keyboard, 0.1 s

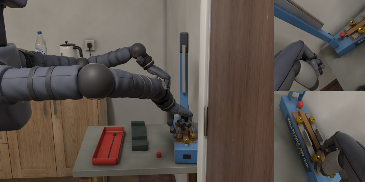R 144 446 1134, 5 100 4, 83 -6 55, 7, tips 14 31 124, 16 62 125, 6 44 70, -10 40 62, -21 39 56. L 102 373 1429, 0 100 0, -99 0 11, 0, tips 21 -44 80, 18 -47 124, 6 -43 74, -10 -40 66, -23 -38 59. Base. Camera 525, -1 24 97, 100 2 0

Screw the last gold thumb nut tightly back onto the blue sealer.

R> f1 e5 j1 x7 thumb 0 2 -1 index 0 -2 0 middle 0 0 -2 ring 0 0 -2
